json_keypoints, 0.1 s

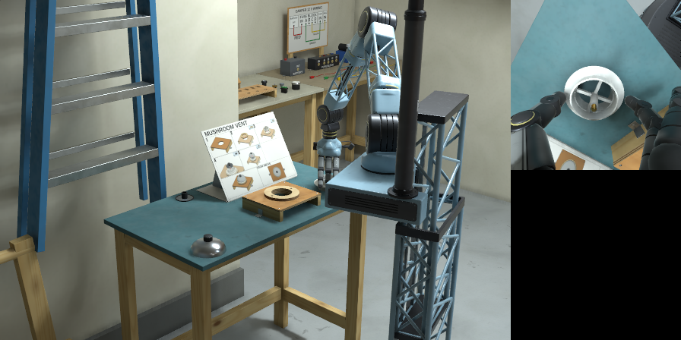R 462 -498 910, 0 1 -100, -38 93 1, 106, tips 0 -65 176, 30 125 157, 0 64 178, -30 125 157. Camera -635 2193 1989, 44 -83 -34, -88 -47 0
{"arm": {"points": [462.7, -498.2, 1029.7, 486.2, -555.7, 909.3, 438.7, -439.4, 910.0], "thumb": [0.0, -65.3, 176.1], "index": [30.3, 124.9, 156.7], "middle": [0.0, 63.6, 178.2], "ring": [-30.3, 124.8, 156.7]}}

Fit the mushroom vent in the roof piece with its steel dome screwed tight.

{"arm": {"points": [462.8, -498.2, 1029.9, 485.4, -553.8, 909.6, 439.6, -441.5, 910.2], "thumb": [0.0, -61.9, 176.1], "index": [30.3, 125.5, 156.3], "middle": [0.0, 60.6, 178.2], "ring": [-30.3, 124.9, 157.0]}}
